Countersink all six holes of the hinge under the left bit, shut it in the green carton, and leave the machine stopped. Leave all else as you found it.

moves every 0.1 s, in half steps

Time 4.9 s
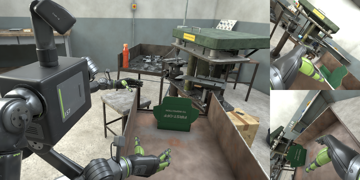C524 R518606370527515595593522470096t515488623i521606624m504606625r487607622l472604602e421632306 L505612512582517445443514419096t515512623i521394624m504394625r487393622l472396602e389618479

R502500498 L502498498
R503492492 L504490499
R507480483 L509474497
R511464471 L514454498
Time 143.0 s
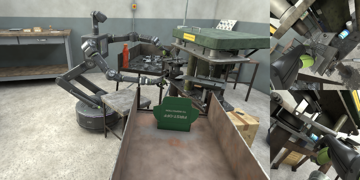C524 R575660632575566500566425497016t515525624i515569625m506544575r490540566l479539560e449631622 L582610682513599500401513502000t533422594i529393622m505460564r490462559l478462554e497565740

L512502512
L503506509
L497508506i500499500
L495510503
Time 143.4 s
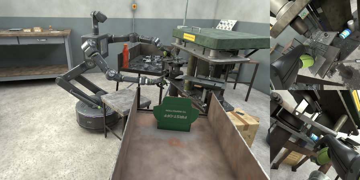C524 R575660632575566500566425497016t515525624i515569625m506544575r490540566l479539560e449631622 L584612683514599500401514502000t533422594i529390621m505460564r490462559l478462554e497567739

L495508503
hold
Li500502501
L493502503i500503501
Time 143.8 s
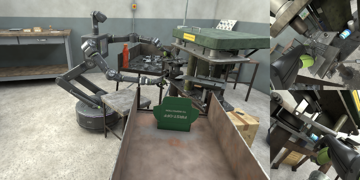C524 R575660632575566500566425497016t515525624i515569625m506544575r490540566l479539560e449631622 L584613683515599499401515502000t533422594i529388620m505460564r490462559l478462554e497567739

hold
L494502501i500504502
hold
Li500505502
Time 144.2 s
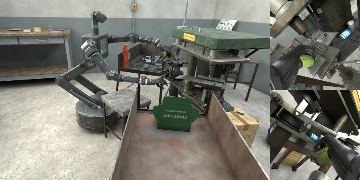C524 R575660632575566500566425497016t515525624i515569625m506544575r490540566l479539560e449631622 L584613683515599499401515502000t533422594i528388621m505460564r490462559l478462554e497567739

Li501505502
hold
Li501505502
hold
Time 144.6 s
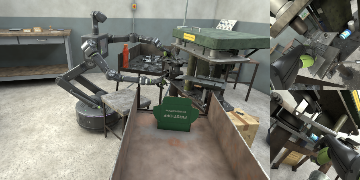C524 R575660632575566500566425497016t515525624i515569625m506544575r490540566l479539560e449631622 L584613683515599499401515501000t533422594i528389621m505460564r490462559l478462554e497567739

hold
hold
Li501505502
hold
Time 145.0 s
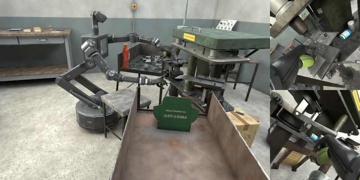C524 R575660632575566500566425497016t515525624i515569625m506544575r490540566l479539560e449631622 L584613683515599500401515501000t533422594i529389621m505460564r490462559l478462554e497567739

hold
Li501505501
hold
Li501505501
